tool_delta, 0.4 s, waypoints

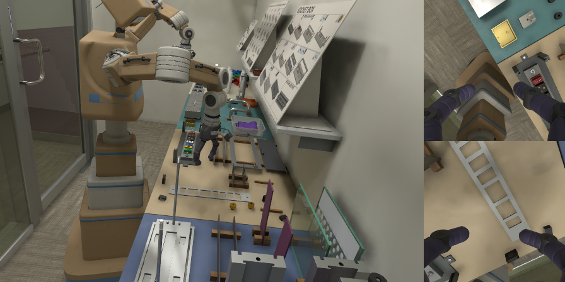R 34 498 941, -4 100 -3, -55 -5 -84, 56, tips 0 -36 135, 0 36 135. L -117 344 1588, 0 100 0, 87 0 -50, 45, tips 0 31 146, 0 -31 146. Base. Camera 627, 5 40 91, 99 -12 0

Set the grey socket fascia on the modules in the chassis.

R499500500500500500501t500499501i500500500 L500499500500500500499t500500500i500500500 B502500490
